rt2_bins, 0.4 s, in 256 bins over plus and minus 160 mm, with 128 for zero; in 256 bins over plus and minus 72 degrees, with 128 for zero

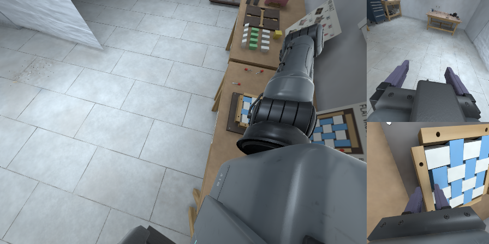R -103 -483 65, 7 -33 -94, 19 -92 34, 32. L 566 425 493, 88 31 -35, 32 -95 -2, 94. Base. Head -62 69. Camera 186 -49 790, 17 -32 -93, -88 -47 0

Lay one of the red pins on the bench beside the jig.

0 132 118 169 128 126 123 59 128 128 128 128 128 128 0 128 128 128 128 128
